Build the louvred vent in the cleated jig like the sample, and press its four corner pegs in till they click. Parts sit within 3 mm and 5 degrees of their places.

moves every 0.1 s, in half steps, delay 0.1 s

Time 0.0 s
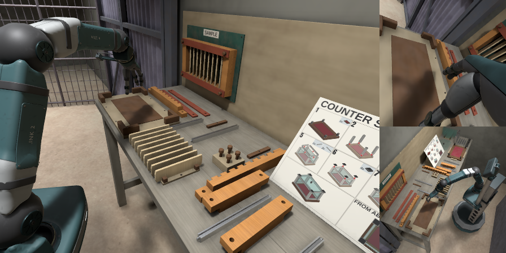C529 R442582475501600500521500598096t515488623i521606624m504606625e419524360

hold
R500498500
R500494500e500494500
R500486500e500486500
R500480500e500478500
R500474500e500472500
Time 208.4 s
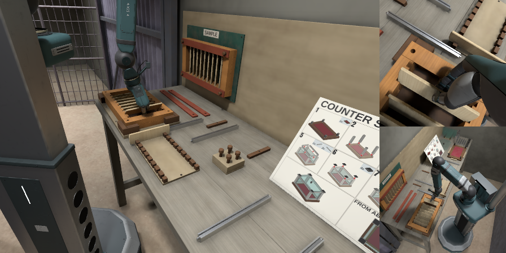C529 R453605473493578562543558431002t516538624i521555626m504555626e443460460

hold
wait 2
R500500498500500500500t501506498i499494498m500498499
Rt499500500i500500501m500501500
Rt500498500i500502500m500502500
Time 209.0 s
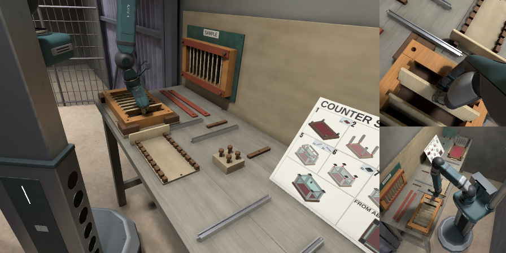C529 R452606474493578562543559431002t516537624i521555626m504555626e443461461

R500502500t500496500i500504500m500505500
Rt500492500i500506498m500510500
Rt500493499i500513498m500512500
Rt500497499i500510498m500514501
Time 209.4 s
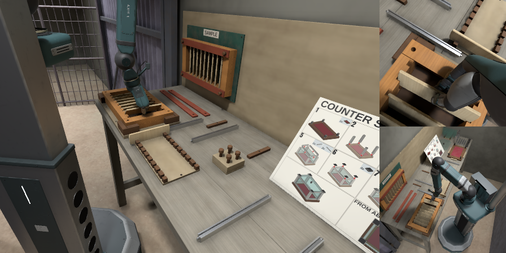C529 R452606474493578562543559431008t515532625i521556627m504554624e443461461

Ri500504500m500515503
Rt500502500m500517504
Ri500498500m500518505
R502492500m500520506
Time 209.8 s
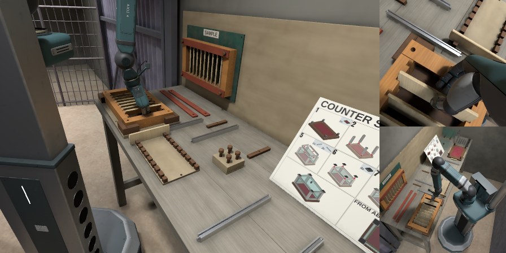C529 R452606473493578562543558431016t515529624i521565626m504555621e443461461

R505474497m500521506
R512452486500500498500m500519505
R517432471499498494500m500508502
R523432448497496489500m500492499
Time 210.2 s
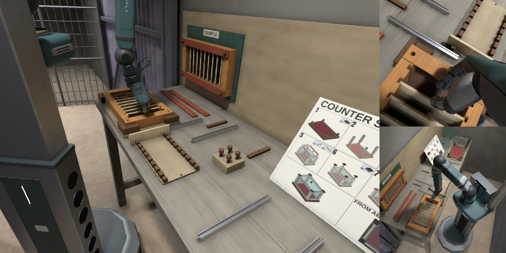C529 R454600472494578562543558431024t515530624i521563625m505575627e441455458

R529448425496494485500m500488498
R533472407492492482500m500489498
R531496398489492479500
R524518403488494481500
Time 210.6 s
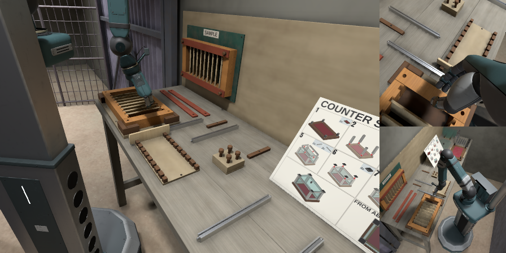C529 R460589457500581559552551431019t515530624i521563625m505566626e438445444

R517534412488496483500
R515540430489496487500
R510536449492498492500
R505524470495500495500
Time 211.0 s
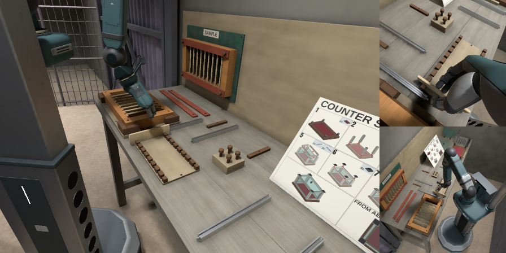C529 R464595439508585552560538430018t515530624i521563625m505564625e444453431

R501510486
hold
R499500498
hold
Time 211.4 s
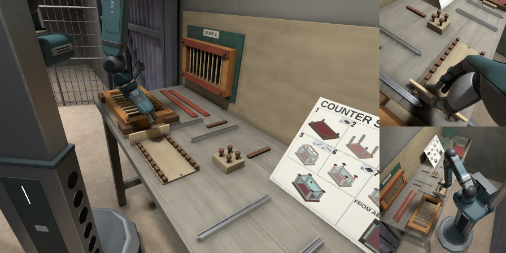C529 R465598435510586550561535429018t515530624i521563625m505564625e447456428

R498510500
R498526500
R500544500
R500554500
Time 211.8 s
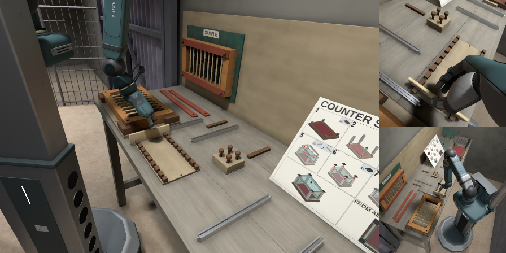C529 R465602435509586550561535429018t515530624i521563625m505563625e448459427

R498552500
R499538498
R500526498
R500520498
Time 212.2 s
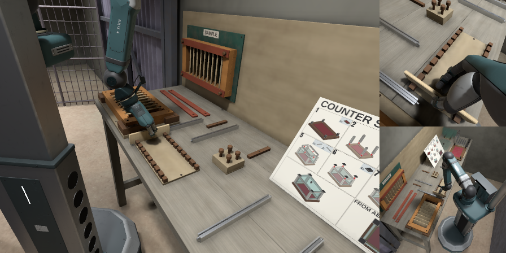C529 R465611435509586550561535429018t515530624i521563625m505563625e453470427

R500514500
R500506500
hold
hold
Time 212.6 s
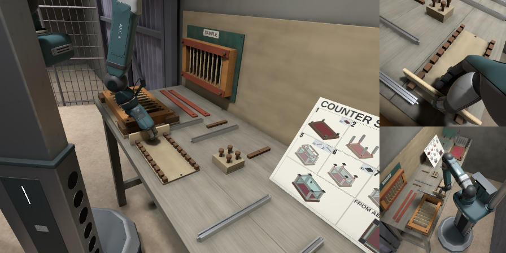C529 R465614435510586550561535429018t515530624i521563625m505563625e454473427

Rt500503500i500495500m500495500
hold
Rt500503500i500495500m500495500
Rt500504500i500495500m500495500
Ri500495500m499495500
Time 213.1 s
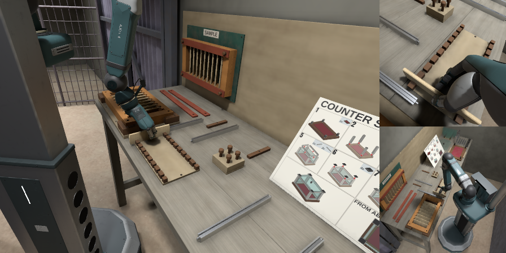C529 R465614435510586550561535429010t515533624i521559625m505559625e454473427

Rt500504500i500494500m499495500
Rt500502499i500498499m500499499
Rt501507498i500496498m501498499
Rt501513496i499494497m501497498
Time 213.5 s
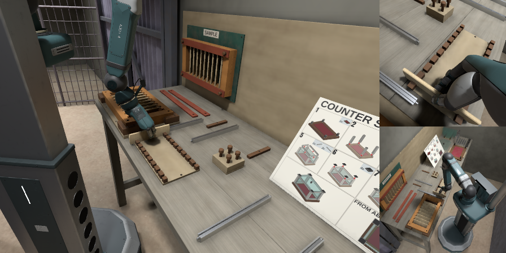C529 R465614435510586550561535429006t515534625i521555626m504555626e454473427

Rt501513496i499492497m500496498
R500492500t501513496i499491497m500495498
R500476500
R500454502
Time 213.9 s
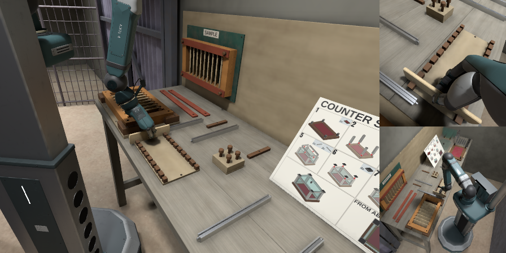C529 R465613435510586550561535429004t515537624i521555626m504555625e454472427

R499434504
R499426520504500501500
R496428549507500504500
R494440575511498507500
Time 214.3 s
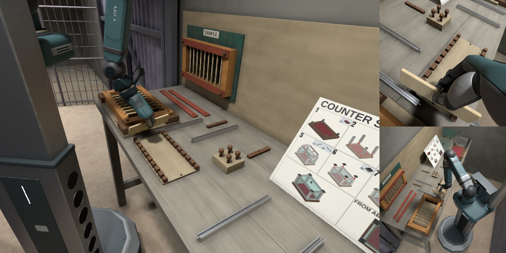C529 R465601436510586551561535429002t515537624i521555626m504555626e448459428

R490454592513498507500
R483474595513500507500
R479498587513500507500
R481518568509500506500
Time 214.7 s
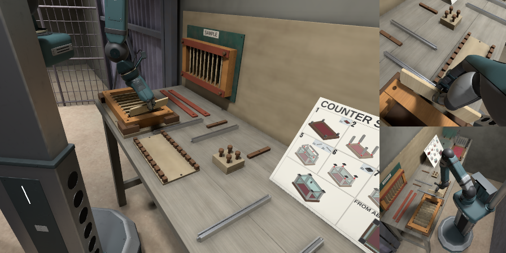C529 R462591454505581558559544432002t515537624i521555626m504555626e441449441

R488528542
R491524520
R494512509502500500500
hold
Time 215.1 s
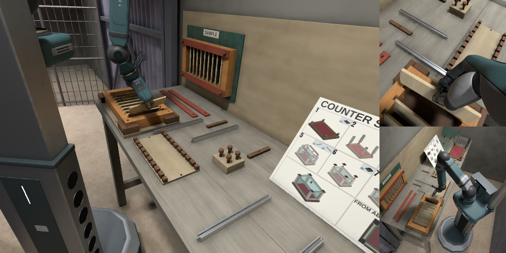C529 R459595463503579561558549435002t515537624i521555626m504555626e442453449

hold
hold
R500504500501502504500
R500510502500506508500
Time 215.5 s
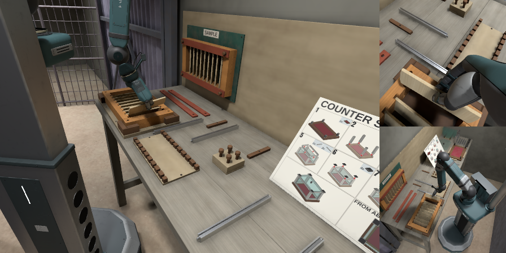C529 R459596464503579561558549435002t515537624i521555626m504555626e443453450

R498514501502508511500
R498516501502508511500
R497520503500506508500
R497522503501504506500
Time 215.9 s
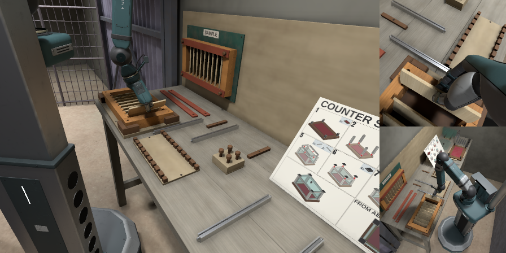C529 R458598464501579562551553432002t515537624i521555626m504555626e443455451

R497520503
R500516502
R500512502
R497510503
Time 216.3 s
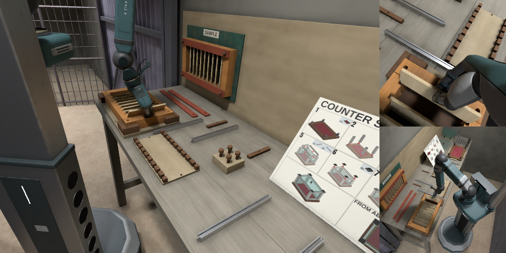C529 R458603465500579562548554431002t515537624i521555626m504555626e445459452

R497510503
R497510503
hold
Rt500510496i500490496
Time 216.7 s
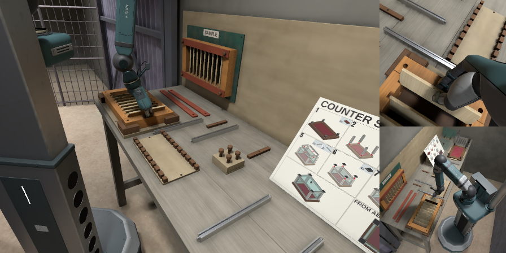C529 R458605466500578562548555431002t515538624i521555626m504554625e446461453

hold
hold
Rt500506499i499496499m500498499
R500500500500500500500t500501500i499500500m500501500
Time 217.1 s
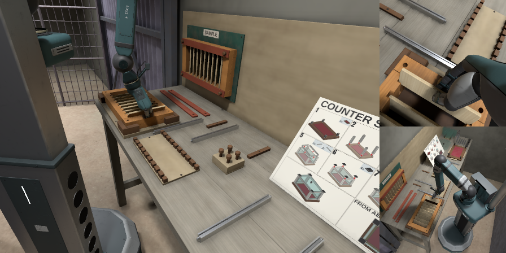C529 R457605466500578562548555431002t515537624i522554625m504554625e446461453

Rt500498500i499503500m500503500
Rt500496500i500504500m500505500
Rt500493500i500509500m500510500
Ri500507499m500511500
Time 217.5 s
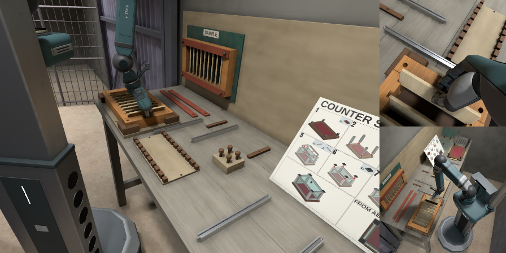C529 R457605466500578562548555431007t515534624i521557626m504555625e446461453

Rt500498500m500511501
Ri500501500m499511502
R502496500m499511503
R503482497m499511504
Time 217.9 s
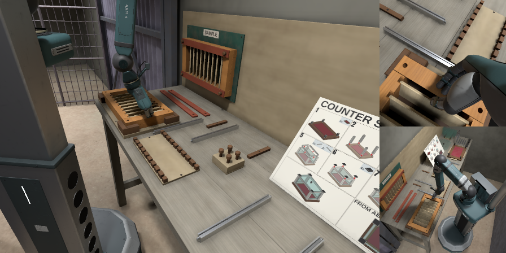C529 R457605465500578562548554431016t515530624i521564625m505559623e446461453

R505462495m499510503
R505440495500500500500m500500501
R502430499m500495499
R497432505m501494499
